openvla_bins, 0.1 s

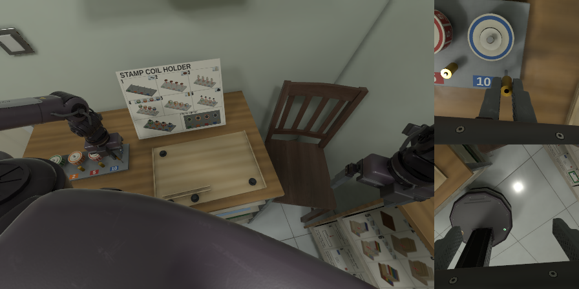R 344 114 438, 0 53 85, 93 32 -20, 110. L -405 47 741, 0 53 85, 97 -19 12, 13. Base. Head 22 58. Camera 725, 0 -53 -85

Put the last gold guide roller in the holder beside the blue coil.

128 128 128 128 128 128 255 128 129 130 128 128 128 0 128 128 128 128 128
